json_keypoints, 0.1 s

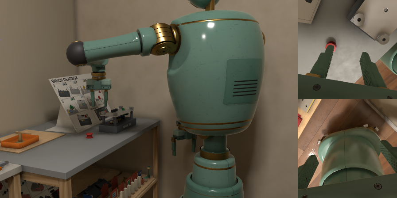R 283 -39 683, 0 0 -100, 0 -100 0, 110. L 403 370 949, 1 0 -100, -49 -87 0, 48. Base. Camera -1004 871 1202, 87 -47 -15, -48 -88 0
{"right": {"points": [282.7, -39.1, 802.6, 282.5, 25.9, 682.6, 282.5, -104.1, 682.6]}, "left": {"points": [401.8, 370.5, 1069.0, 386.1, 340.8, 949.0, 419.3, 399.7, 949.1]}, "base": [0.0, 0.0, 0.000]}

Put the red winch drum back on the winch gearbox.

{"right": {"points": [282.4, -39.1, 802.7, 282.4, 25.9, 682.7, 282.4, -104.1, 682.7]}, "left": {"points": [383.8, 413.9, 1061.1, 371.7, 382.6, 941.0, 395.7, 445.9, 941.2]}, "base": [0.0, -0.1, 0.000]}
